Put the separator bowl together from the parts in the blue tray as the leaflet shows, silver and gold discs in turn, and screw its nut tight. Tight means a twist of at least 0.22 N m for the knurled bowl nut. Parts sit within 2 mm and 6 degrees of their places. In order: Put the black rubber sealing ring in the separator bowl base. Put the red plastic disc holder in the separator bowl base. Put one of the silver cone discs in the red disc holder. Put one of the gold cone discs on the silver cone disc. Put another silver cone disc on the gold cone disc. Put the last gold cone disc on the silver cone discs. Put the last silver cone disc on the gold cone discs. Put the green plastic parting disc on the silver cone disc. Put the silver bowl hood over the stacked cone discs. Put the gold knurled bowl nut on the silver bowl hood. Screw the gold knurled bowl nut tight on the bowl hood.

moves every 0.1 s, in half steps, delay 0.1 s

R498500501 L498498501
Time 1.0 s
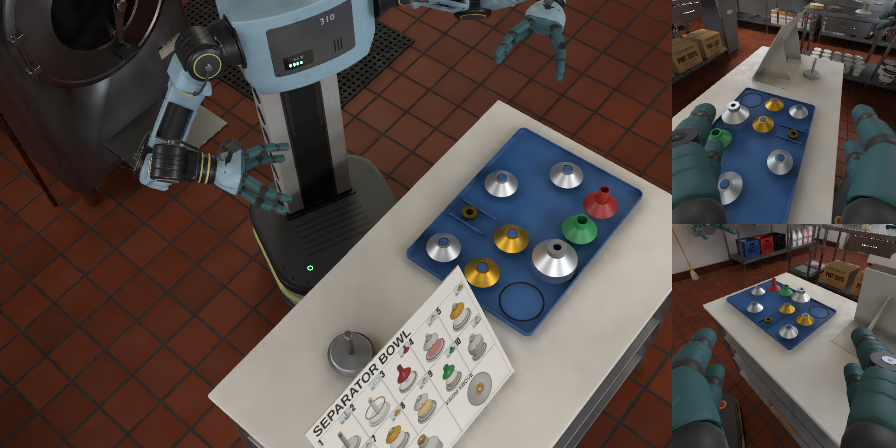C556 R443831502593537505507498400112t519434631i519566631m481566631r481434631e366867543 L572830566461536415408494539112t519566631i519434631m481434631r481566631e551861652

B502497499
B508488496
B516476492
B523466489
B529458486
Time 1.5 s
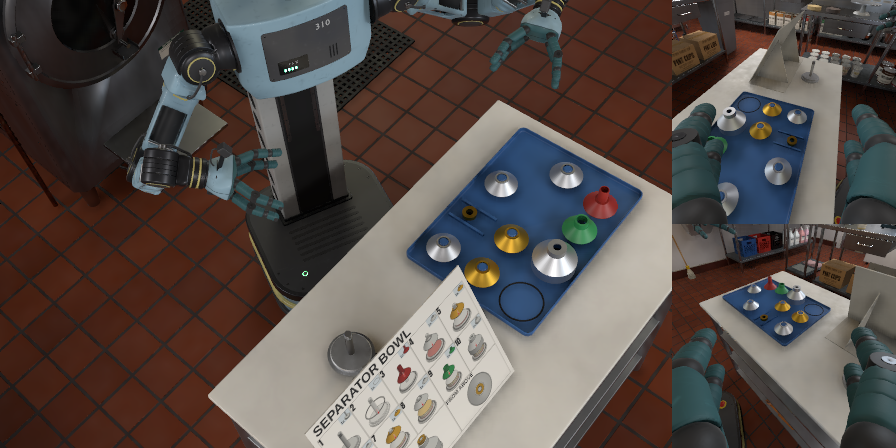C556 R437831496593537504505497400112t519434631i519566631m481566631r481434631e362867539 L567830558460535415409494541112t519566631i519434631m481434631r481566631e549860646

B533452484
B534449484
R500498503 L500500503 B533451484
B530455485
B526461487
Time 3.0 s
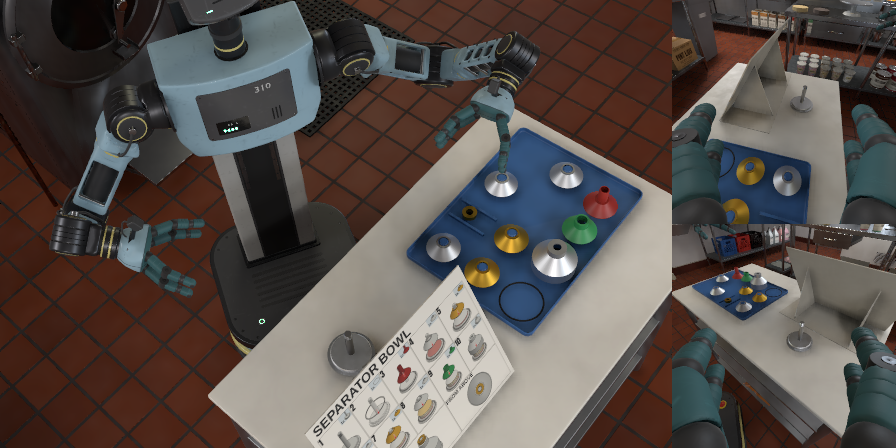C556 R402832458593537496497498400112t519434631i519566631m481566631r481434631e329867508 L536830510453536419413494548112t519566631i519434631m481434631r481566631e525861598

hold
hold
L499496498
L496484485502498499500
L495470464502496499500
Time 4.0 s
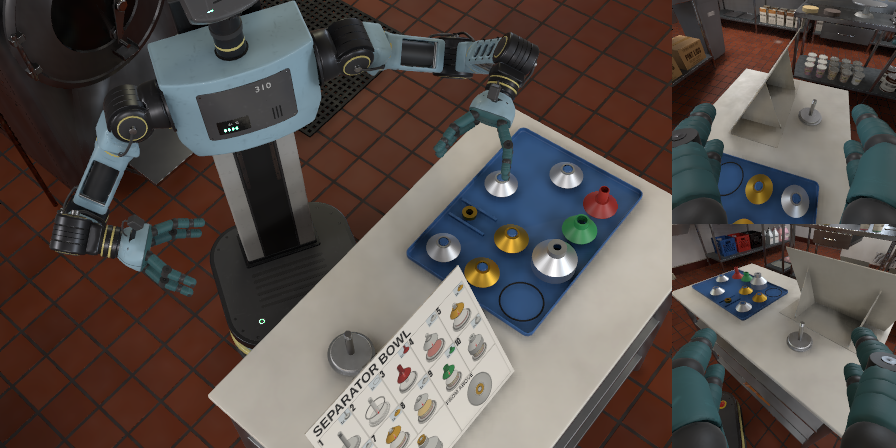C556 R402831459593537496497498400112t519434631i519566631m481566631r481434631e329867508 L535818495458540418410494543112t519566631i519434631m481434631r481566631e535849593

L488412397502488496500
L491412397502486496500
L493412398502484496500e505272484
L496412398502484496500e481280464
L493414393501484494500
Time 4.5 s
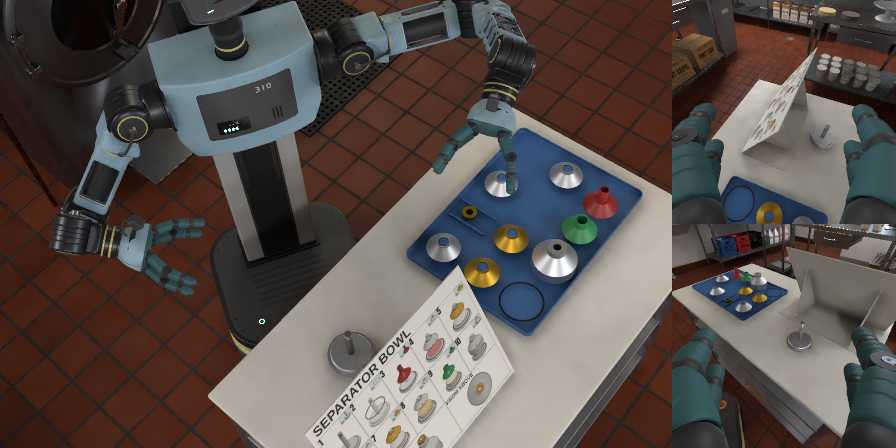C556 R402831459593537496497498400112t519434631i519566631m481566631r481434631e329867508 L534801473466544417407495536112t519566631i519434631m481434631r481566631e545812589

L487412390501486494500
L486412388501486494500
L485412389501488494500e455414389
L484412392501488494500e457442380
L484414395502488496500e455466374
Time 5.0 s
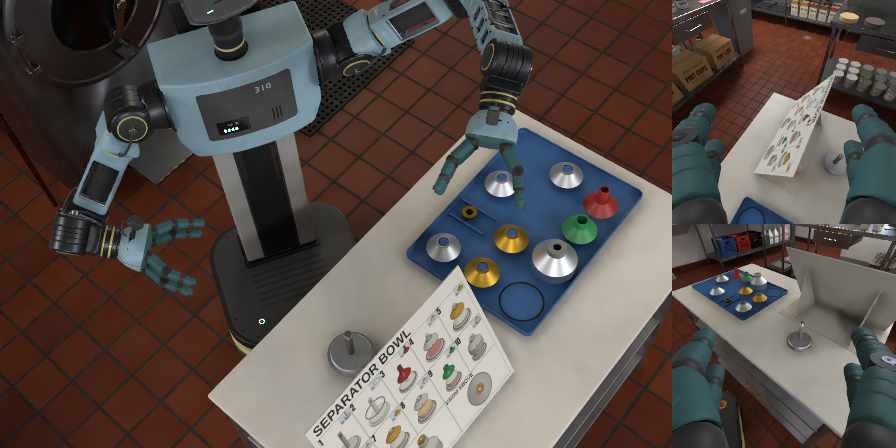C556 R402831459593537496497498400112t519434631i519566631m481566631r481434631e329867508 L532783450475548416404498527112t519566631i519434631m481434631r481566631e536780572

L486420401502488496500e451480372
L487438420500490497500e455492389
L491456442e463500418
L496474468e477502450
L498486487e489502476
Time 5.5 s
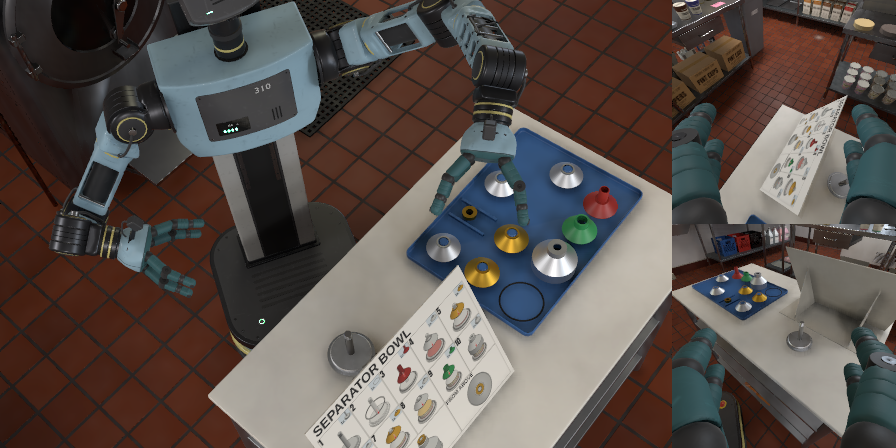C556 R402832458593537496497498400112t519434631i519566631m481566631r481434631e329867508 L530770433481550416402500522112t519566631i519434631m481434631r481566631e527775548

L499494498498498501500e497502490
hold
hold
hold
hold
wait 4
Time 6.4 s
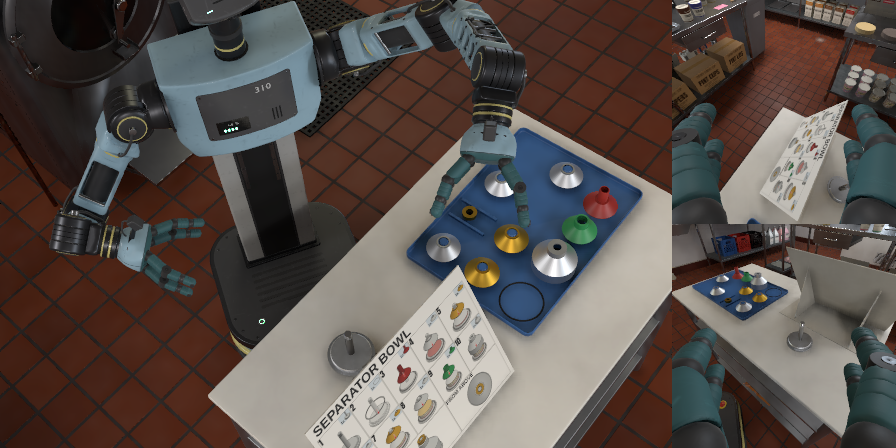C556 R402831459593537496497498400112t519434631i519566631m481566631r481434631e329867508 L530769432482550415402500521112t519566631i519434631m481434631r481566631e526776546

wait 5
Le492492499
Lt500499500i500501500m500501500r500499500
L502510513502500499500t500488500i500512500m500512500r500488500e499488516
L506528528502502496500e516498535
L513552550504504495500t500489500i500511500m500511500r500489500
L517576572504508495500t500489500i500511500m500511500r500489500
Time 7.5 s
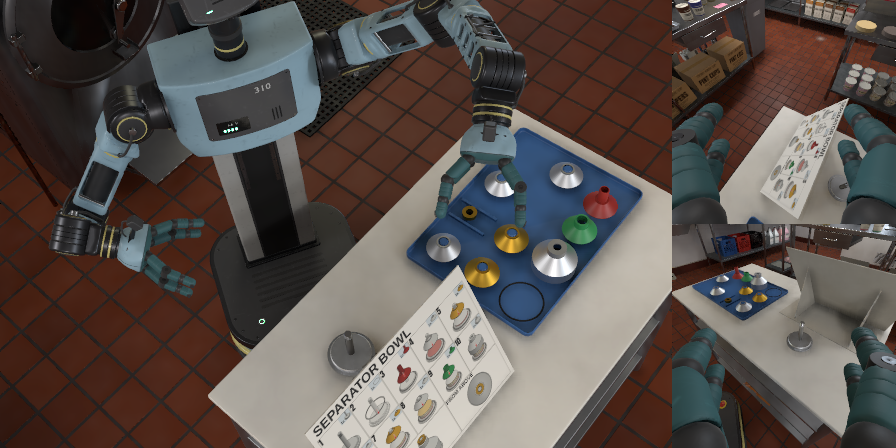C556 R402831459593537496497498400112t519434631i519566631m481566631r481434631e329867508 L530770433482550415402500521098t519557631i519442632m481442632r481558632e526774548

L519592588506510495500t500489497i500511499m500511499r500489499
L519602596508512494500t500489493i500511495m500511495r500489495
L517604597508512494500t500486485i500511488m500511488r500489488
L519604596508512494500t500485483i500517482m500517482r500483482
L519604596508512494500t500487487i500514485m500514485r500486485
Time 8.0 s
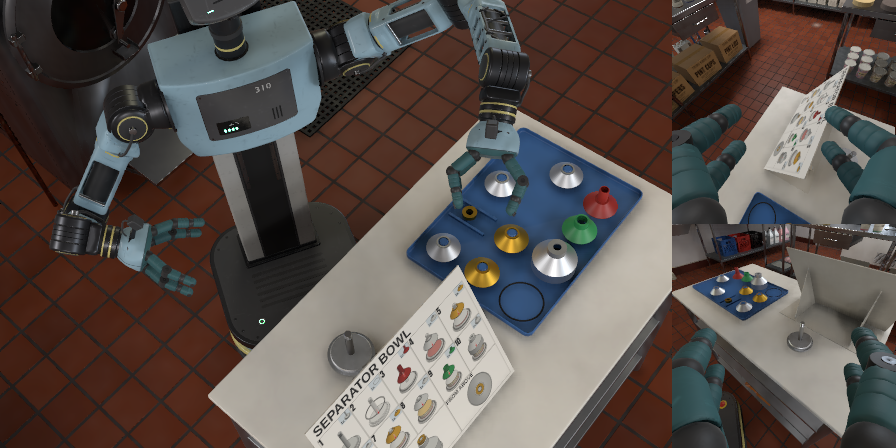C556 R402831459593537496497498400112t519434631i519566631m481566631r481434631e329867508 L534788450480554418404504526065t519539624i519458627m481458627r481542627e538783567

L519604596510510493500t500491491i500511488m500511488r500489488
L519604596510510493500t500491496i500509493m500509493r500491493
L516604595510512493500t500491498i500508496m500508496r500492496
L518606594510512493500t500491499i500509498m500509498r500491498
L518606594510512493500
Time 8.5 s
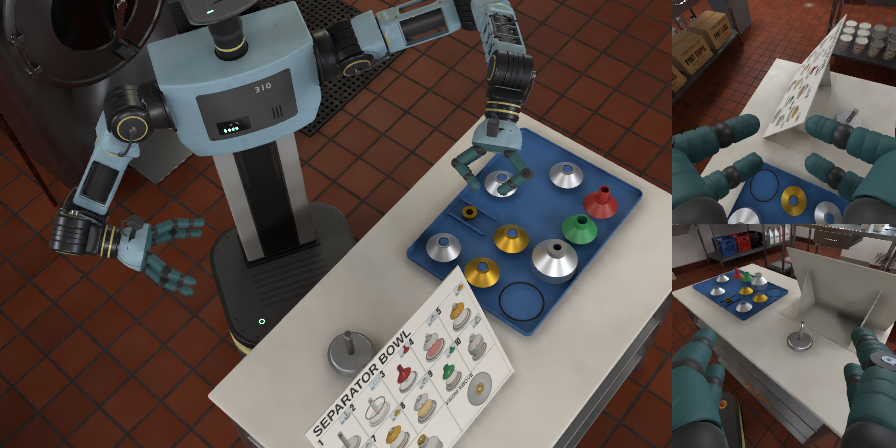C556 R402831459593537496497498400112t519434631i519566631m481566631r481434631e329867508 L539810469477558422406507533029t519521610i519476610m481476610r481524610e544803584

L519606596508512491500i500506499m500506499r500494499
L519604596508510491500t500498499i500503498m500503498r500497498e472640543
L519604596510510493500t500495497i500508495m500508495r500492495
L520606597510510493500t500498499i500503498m500503498r500497498
L523606598510510493500t500496498i500506497m500506497r500494497
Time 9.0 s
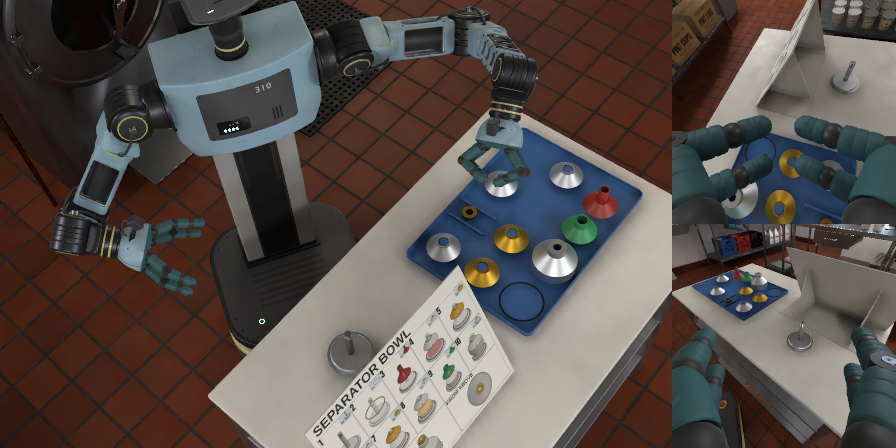C556 R402831459593537496497498400112t519434631i519566631m481566631r481434631e329867508 L543832488474563426409511541013t519514608i519484608m481484608r481516608e541833594

L523606598510510493500t500503502i500498503m500498503r500502503
L522606596510510493500t500503502
L521608594511510492500
L525614584511512492500e445538544
L529620566513514490500
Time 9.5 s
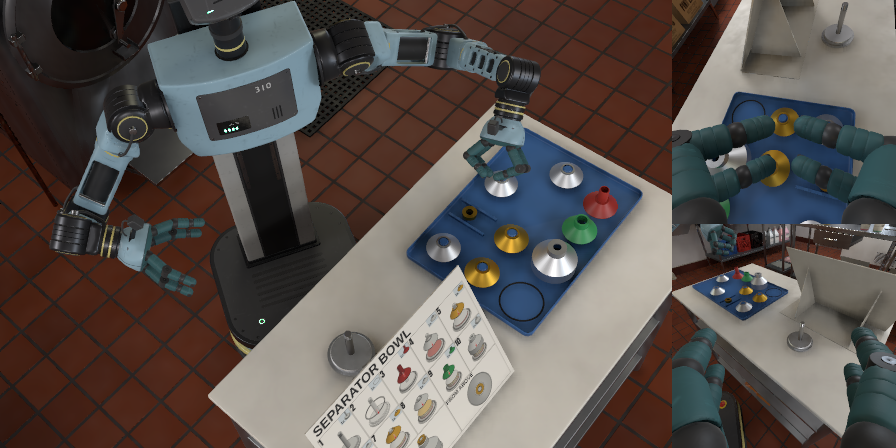C556 R402831459593537496497498400112t519434631i519566631m481566631r481434631e329867508 L547853507473567431413514548013t519515609i519486609m481486609r481514609e528852604

L527608540515518486500
L522582513520524480500
L517556492522530476500
L513540478524534475500
L512534466524536475500
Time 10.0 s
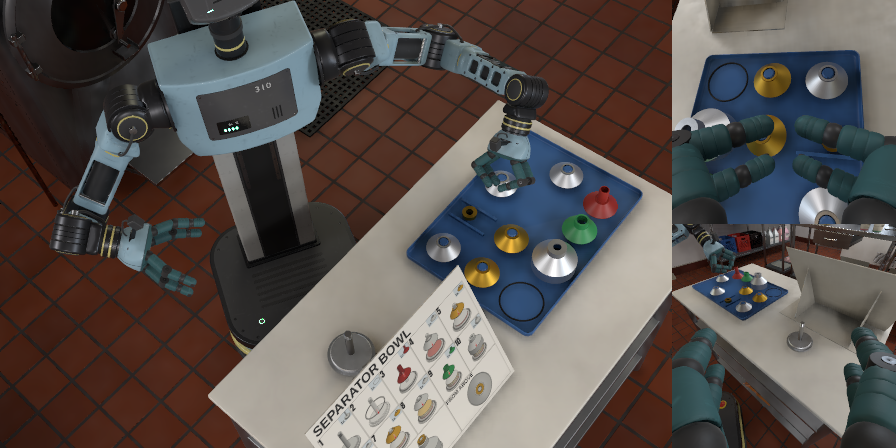C556 R402831459593537496497498400112t519434631i519566631m481566631r481434631e329867508 L552874515471577443423517561014t519515609i519485609m481485609r481515609e526853606

L513530458522536473500
L512526446522534473500
L510524437522534473500
L509520438519532476500e559384426
L515514454516524478500e540418433
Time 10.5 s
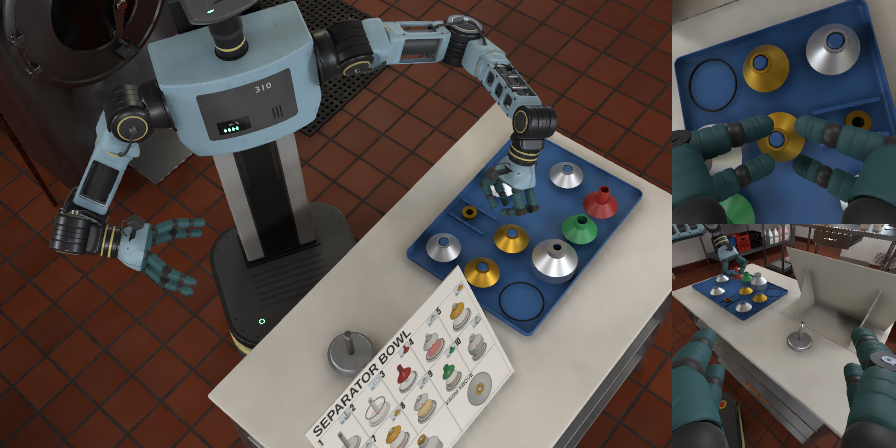C556 R402831459593537496497498400112t519434631i519566631m481566631r481434631e329867508 L554881505473589464445516582014t519515609i519485609m481485609r481515609e540838595

L518508467511518482500e515490444
L516506468509516486500e501540442
L510512457511520484500
L508516441516526481500
L509518428519532476500
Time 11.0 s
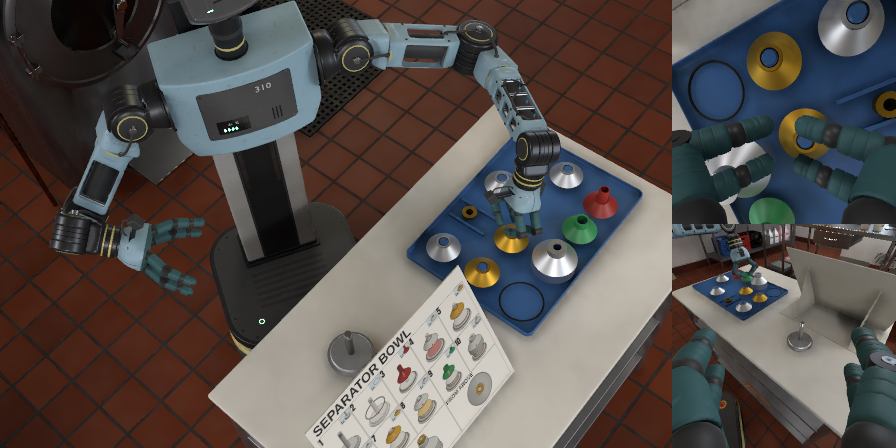C556 R402831459593537496497498400112t519434631i519566631m481566631r481434631e329867508 L558884497480595477461514591014t519515609i519485609m481485609r481515609e544834582

L507520422522534473500
L506524428521536472500
L506530438521534472500
L506546448516528475500
L506568458511518484500
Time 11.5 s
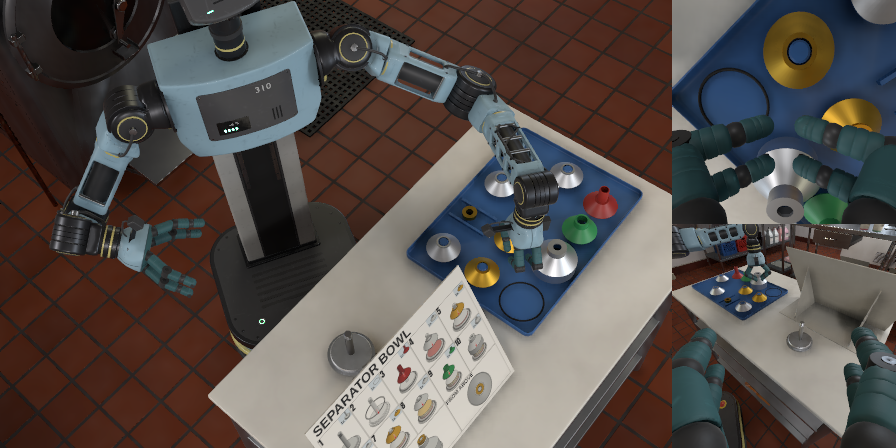C556 R402831459593537496497498400112t519434631i519566631m481566631r481434631e329867508 L560890483493600495485504599014t519515609i519485609m481485609r481515609e540843558

L503578470
L501574484
L498552494
L497528500
L498510501
